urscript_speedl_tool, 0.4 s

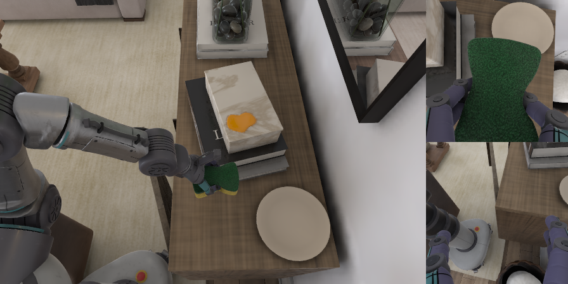R -65 488 -105, -19 68 71, 96 -3 28, 83, tips 0 -50 96, 8 49 97, -8 49 97. L 1 535 210, 57 82 6, 10 1 -99, 27, tips 0 20 95, 8 -19 97, -8 -19 96. Camera 723, -1 87 49, 100 1 0

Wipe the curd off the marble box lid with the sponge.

speedl(in_tool([0.000, 0.000, 0.000, 0.00, 0.00, 0.00]), a=5) # right
rq_move(0) # right
set_thumb([0.000, 0.000, 0.000]) # right
set_index([0.000, 0.000, 0.000]) # right
set_middle([0.000, 0.000, 0.000]) # right
speedl(in_tool([0.098, -0.161, -0.007, 0.25, 0.03, -0.37]), a=5) # left
rq_move(217) # left
set_thumb([0.000, -0.003, -0.001]) # left
set_index([0.000, 0.000, 0.000]) # left
set_middle([0.000, 0.000, 0.000]) # left
